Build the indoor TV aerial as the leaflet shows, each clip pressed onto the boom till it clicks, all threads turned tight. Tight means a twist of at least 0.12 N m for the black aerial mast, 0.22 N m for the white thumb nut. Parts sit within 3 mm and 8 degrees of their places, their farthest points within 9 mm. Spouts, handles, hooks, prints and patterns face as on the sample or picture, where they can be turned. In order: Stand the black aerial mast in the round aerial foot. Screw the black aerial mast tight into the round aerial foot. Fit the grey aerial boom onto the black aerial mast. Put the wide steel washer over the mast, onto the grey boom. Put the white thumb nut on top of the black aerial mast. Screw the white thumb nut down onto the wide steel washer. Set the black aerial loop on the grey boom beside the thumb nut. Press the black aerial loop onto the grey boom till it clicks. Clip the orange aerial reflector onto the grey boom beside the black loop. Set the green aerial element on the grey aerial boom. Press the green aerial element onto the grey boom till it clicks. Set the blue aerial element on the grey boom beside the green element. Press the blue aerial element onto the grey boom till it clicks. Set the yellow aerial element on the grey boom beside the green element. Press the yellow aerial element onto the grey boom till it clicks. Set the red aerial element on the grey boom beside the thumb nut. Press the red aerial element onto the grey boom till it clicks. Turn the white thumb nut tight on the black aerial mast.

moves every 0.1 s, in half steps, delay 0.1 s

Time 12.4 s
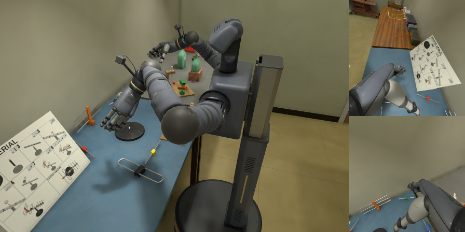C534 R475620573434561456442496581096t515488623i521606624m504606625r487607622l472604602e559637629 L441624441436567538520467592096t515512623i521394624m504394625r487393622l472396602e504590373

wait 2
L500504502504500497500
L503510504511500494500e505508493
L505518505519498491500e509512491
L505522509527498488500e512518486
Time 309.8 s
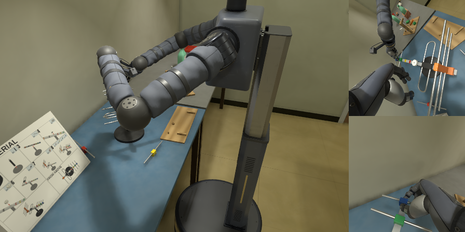C534 R423654552455588485460495591003t518534624i520558626m507545563r490543556l478541551e510601594 L433628482467594494481487403027t515475624i524432625m506432625r490460566l478461560e473594391

R504496501495504507500t504519493i495478489
R506498501493504509500t508519493i494479490
R504500499495504507500t511519493
R502504500
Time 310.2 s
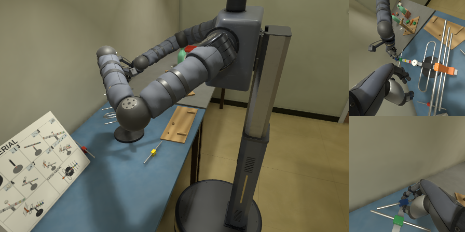C534 R424652552451586483462496592002t512533624i522556626m507545563r490543556l478541551e511601595 L433628482467594494481487403027t515475624i524432625m506432625r490460566l478461560e473594391

R502508500t510521493i500481491
R500510500t505521493i501481492
R500512500t501521493
R502510500500500500500
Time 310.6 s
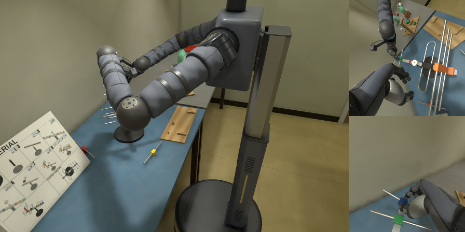C534 R424653552450585483463496593004t522532625i519556626m507545563r490543556l478541551e511602595 L433628482467594494481487403027t515475624i524432625m506432625r490460566l478461560e473594391

hold
Rt499520493i499480491
R500506500
Ri497479490
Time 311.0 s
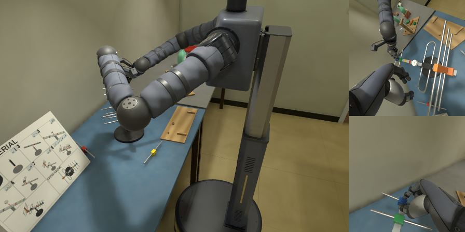C534 R424654552449584483463496593004t522532625i524557626m507545563r490543556l478541551e512603595 L433628482466594494481487403027t515475624i524432625m506432625r490460566l478461560e473594391

Rt503521493i491479489
Rt507521492
Rt509520493i503480492
Rt503520493i503483493
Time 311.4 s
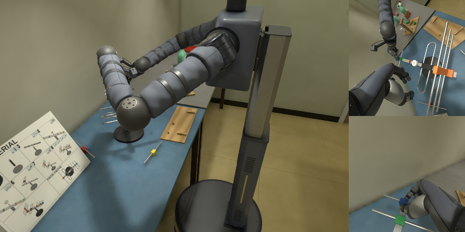C534 R424654552449585483463496593003t520532624i516557625m507545563r490543556l478541551e512603595 L433628482467594494481487403027t515475624i524432625m506432625r490460566l478461560e473594391

R502498498
R500488498t498521493i500480492
R500486500500498502500
R505490505499496504500t497520493i503481492
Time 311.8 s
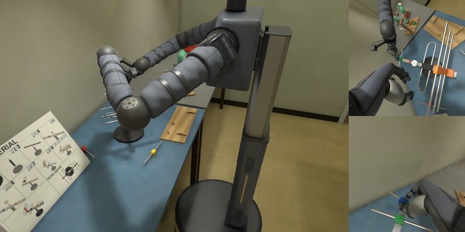C534 R424653552450585483463496593003t523533624i516557625m507545563r490543556l478541551e512603595 L433628482467594494481487403027t515475624i524432625m506432625r490460566l478461560e473594391

R509496507497494505500
R509500507497494505500
R507502505
R503506504
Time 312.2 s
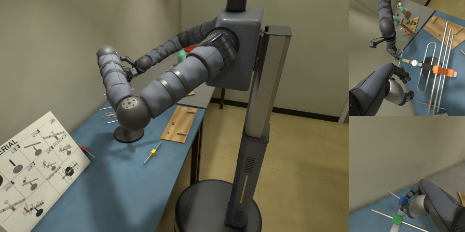C534 R425652553448583480460497591003t521533624i516558626m507545563r490543556l478541551e514602598 L433628482467594494481487403027t515475624i524432625m506432625r490460566l478461560e473594391

R500508500t497519493
R500512498
R500510500
hold
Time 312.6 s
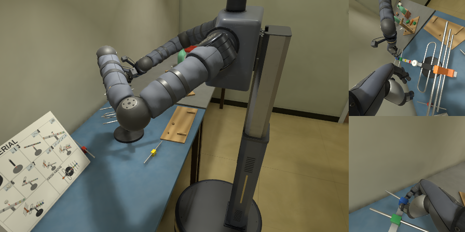C534 R425654553448583480459497591003t520533624i516558626m507545563r490543556l478541551e515603598 L433628482467594494481487403027t515475624i524432625m506432625r490460566l478461560e473594391

hold
R500502500t498519493i504479491
hold
Rt498511497i502488496
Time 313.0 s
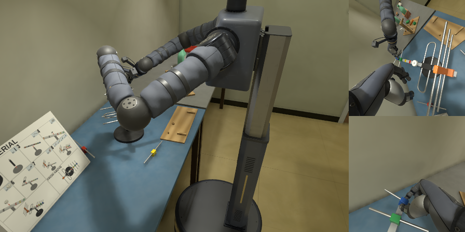C534 R426654553447583480459497591003t519533624i516558626m507545563r490543556l478541551e515604598 L433628482467594494481487403027t515475624i524432625m506432625r490460566l478461560e473594391

R500504500t500501500i500499500
R500504500500498500500t501499500i500502500e498494500
Rt501498500i499503500
Rt501497500i500503500
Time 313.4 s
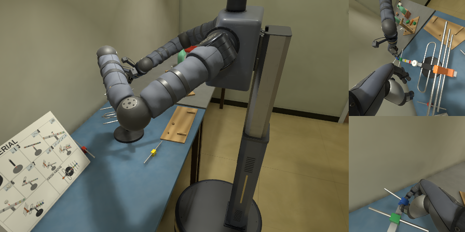C534 R426655553448583479459497591005t518532625i516559626m507545563r490543556l478541551e515603598 L433628482467594494481487403027t515475624i524432625m506432625r490460566l478461560e473594391

Rt499494500i499508500m500500502r500499502l500499501
R500492498t498494500m500499505r500499504l500499503
R500472500t497497500m500499504l500499503
R500460500499502492500m500499507r500499506l501499505
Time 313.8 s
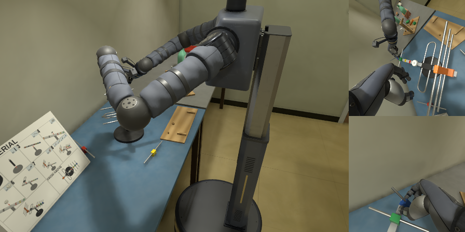C534 R425654553448583479459497591014t518526625i515566626m507544565r490542558l478541552e515603598 L433628482467594494481487403027t515475624i524432625m506432625r490460566l478461560e473594391

R498466498499502480500t498501500m500500504l500499503
R497474492498502470500m500501504r500499505l500500503
R498480488497502464500m500500502r500500502l500500502e466468479
R499484482496500462500m500500502r500500502e464470473
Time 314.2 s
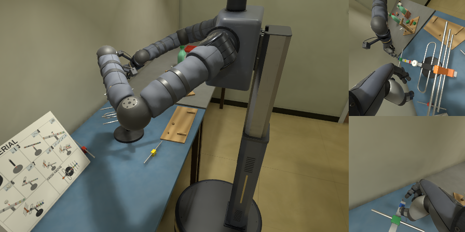C534 R426647553458588479460503592015t516526625i515568626m507544571r490540564l478540557e511598598 L433628482467594493481487403027t515475624i524432625m506432625r490460566l478461560e473594391

R499492482497500466500m499500502l500500502e467478471
R502502484498502472500m499500502
R500506488499502478500l501500501
R499504492500500486500
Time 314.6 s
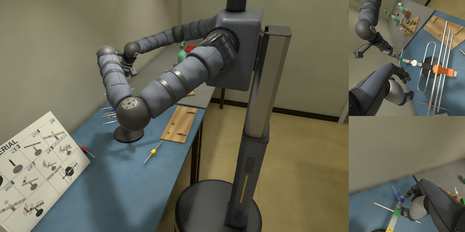C534 R426646549481595477463515592015t515526625i515568626m506543573r490540566l478540559e505593592 L433628482467594494481487403027t515475624i524432625m506432625r490460566l478461560e473594391

R498502498499500494500m500500501
Rl500499500
hold
R502500500
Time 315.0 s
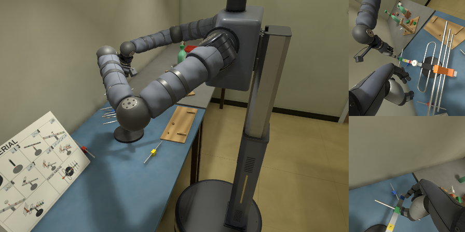C534 R426647548487596476464518592015t515526625i515568626m506543574r490540566l479539559e503593589 L433628482467594494481487403027t515475624i524432625m506432625r490460566l478461560e473594391

R502490500t499494500i500505500 L495498497503498504500
R500470500 L485490492507496509500
R508454511500498502500 L472482488515494516500
R525448535499496506500i500502499 L465476483519490521500
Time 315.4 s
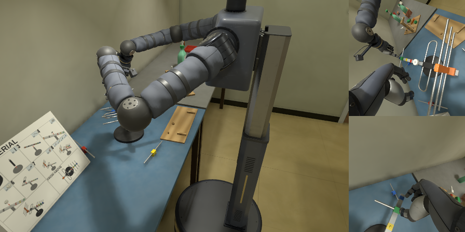C534 R426644548487596476464518592020t515522625i515572626m506543574r490540566l479539559e503592589 L431627481464593495483488402027t515475624i524432625m506432625r490460566l478461560e474593390

R544452562498494510500e552480577 L461472482522488525500
R557466583498494510500e572484590 L459470484522490527500
R562482592498492510500e588492590 L461472486522490527500
R563494594496492511500e600494584 L465478485520490523500
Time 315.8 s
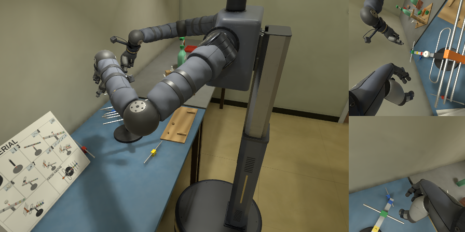C534 R434634559482595475460516590023t515520625i515573625m506543574r490540566l479539559e513588604 L422621478448585506492502400027t515475624i524432625m506432625r490460566l478461560e480591383

R558496588498494512500 L470480486515492518500
R554500579498494510500 L476486489512494514500
R546502566497494509500 L485490492508496511500
R534502552 L493496497
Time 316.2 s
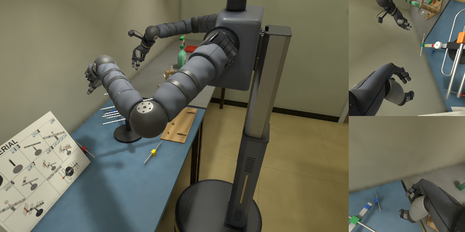C534 R447633578475593472454514588023t515520625i515574625m506543574r490540566l479539559e534587620 L415617475436576512497513401027t515475624i524432625m506432625r490460566l478461560e484590379

R521502533500498502500
R510502515
hold
hold
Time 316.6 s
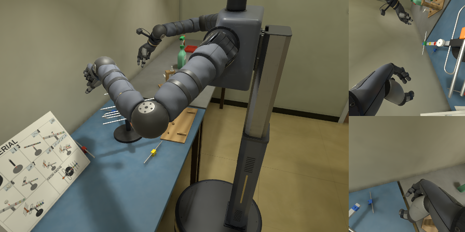C534 R452634586473592471452513587023t515520625i515574625m506543574r490540566l479539559e544586624 L414616475434574513497514401027t515475624i524432625m506432625r490460566l478461560e485590378

hold
R500500500 B500500504
B500500516
B500500535
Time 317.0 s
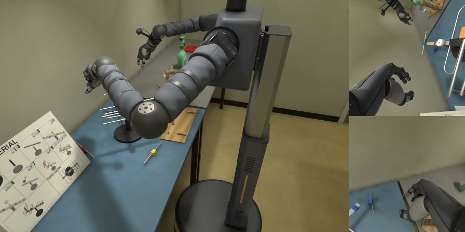C534 R452634586473592471452513586023t515520625i515574625m506543574r490540566l479539559e544586624 L414616475434574512497514401027t515475624i524432625m506432625r490460566l478461560e485590378

R497500496 L499500494 B500500552
R497498492 L499500490502500500500 B500500561
B500500561
B500500554
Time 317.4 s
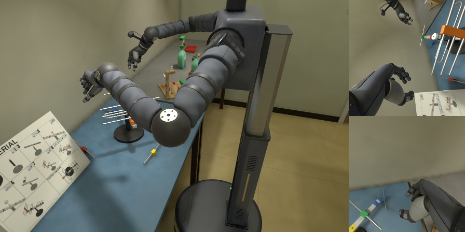C534 R439634569478592468440513579023t515520625i515574625m506543574r490540566l479539559e525586619 L417616454433574504511514402027t515475624i524432625m506432625r490460566l478461560e501590367

B500500541
L502500506 B500500523
R501502506 L499500506
L499500506 B500500500
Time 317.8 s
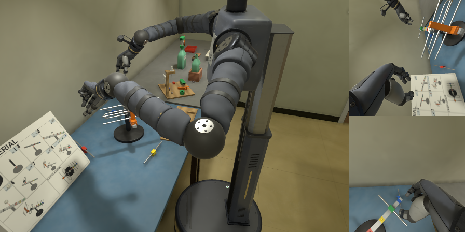C534 R430634551482592465431513571023t515520625i515574625m506543574r490540566l479539559e509586613 L423616434433574495523515404027t515475624i524432625m506432625r490460566l478461560e518589360

B500500501
B500500504
B500500506
B500500508
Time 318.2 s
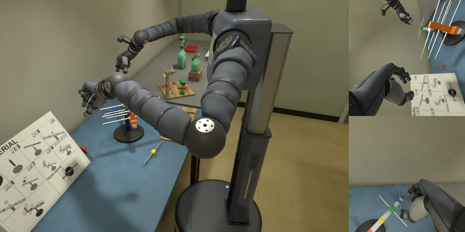C534 R430634551482592465430513571023t515520625i515574625m506543574r490540566l479539559e509586613 L423616434433574495524515404027t515475624i524432625m506432625r490460566l478461560e518590360

B500500510
R500500502 B500500511
B500500512
B500500512
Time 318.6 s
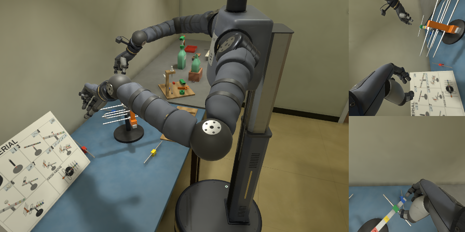C534 R428634547483592465428513569023t515520625i515574625m506543574r490540566l479539559e505586611 L425616430433574493526515405027t515475624i524432625m506432625r490460566l478461560e521590358

B500500514
B500500515
B500500516
B500500516
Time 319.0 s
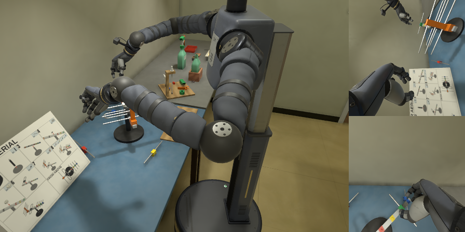C534 R426634542485592464426513566023t515520625i515574625m506543574r490540566l479539559e500586608 L428616424434574490530515406027t515475624i524432625m506432625r490460566l478461560e527590357

B500500517
B500500517
B500500517
B500500518
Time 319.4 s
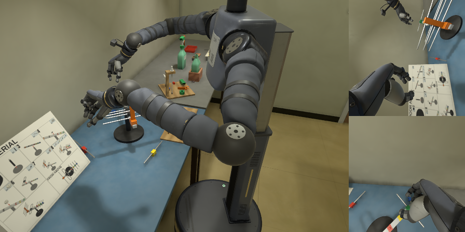C534 R424634535486592463423513562023t515520625i515574625m506543574r490540566l479539559e494586605 L431616417434574487535515407027t515475624i524432625m506432625r490460566l478461560e533590355

B500500518
B500500518
B500500517
B500500517
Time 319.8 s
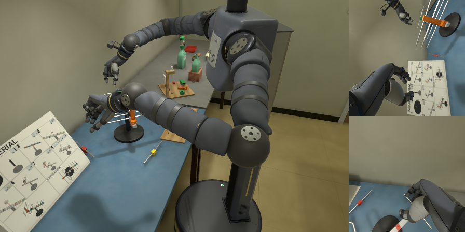C534 R421634527488592463419513558023t515520625i515574625m506543574r490540566l479539559e488586601 L435616410435574484540515409027t515475624i524432625m506432625r490460566l478461560e541590353

B500500517
B500500516
B500500515
B500500514
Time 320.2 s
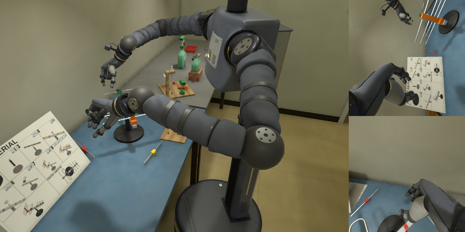C534 R420634519490592462417513553023t515520625i515574625m506543574r490540566l479539559e483586596 L439616404436574480544515412027t515475624i524432625m506432625r490460566l478461560e548590352

B500500514
B500500513
B500500511
B500500510
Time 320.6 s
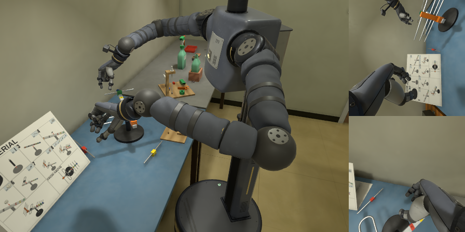C534 R419634513492592462414513550023t515520625i515574625m506543574r490540566l479539559e478586593 L443616398437574478548515413027t515475624i524432625m506432625r490460566l478461560e553590351

B500500509
B500500507
B500500505
B500500504
